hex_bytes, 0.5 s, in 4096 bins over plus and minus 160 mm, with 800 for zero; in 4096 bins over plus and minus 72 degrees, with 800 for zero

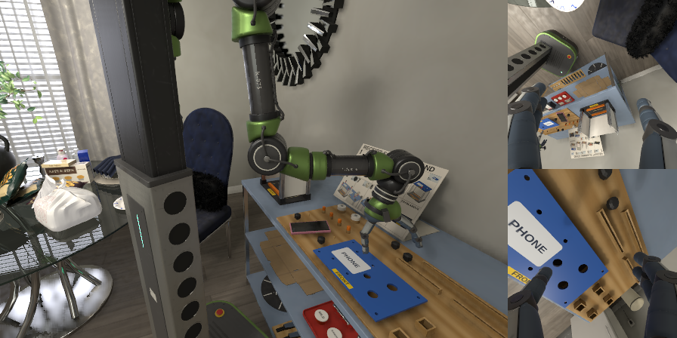R 381 450 588, 32 94 -9, 93 -33 -17, 118, tips 0 -69 146, 12 67 147, -12 67 147. L -427 190 1306, 32 94 -10, 29 0 96, 126, tips 0 75 145, 12 -74 147, -12 -74 147. Base. Camera 582, -1 34 94, 100 2 0

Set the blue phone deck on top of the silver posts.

5C476E94794177DB900F38008008008008008008008008007FB7FF800800800800000800800800800800800800800800800800800
